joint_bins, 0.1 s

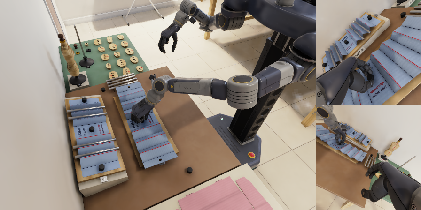R joints 98 62 -65 128 74 -83 22, 379 -313 168, 9 18 -98, 100 0 9, 40, tips 15 19 124, 24 74 125, 6 75 125, -10 40 66, -22 39 60. L joints 3 90 -111 52 77 -49 51, 652 -17 32, -8 1 -100, -98 17 8, 14, tips 15 -33 124, 24 -62 125, 6 -62 125, -10 -40 63, -21 -39 57. Torso joints 491. Base. Camera 812 565 790, -26 -62 -74, -92 39 -1

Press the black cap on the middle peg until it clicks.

128 128 128 128 128 128 128 106 128 128 128 128 128 128 128 128 128 128 128 128 128 128 128 129 129 129 129 128 127 128 1 128 128 128 128 128 128 128 128 128 128 128 128 128 128 128 128 128 128 128
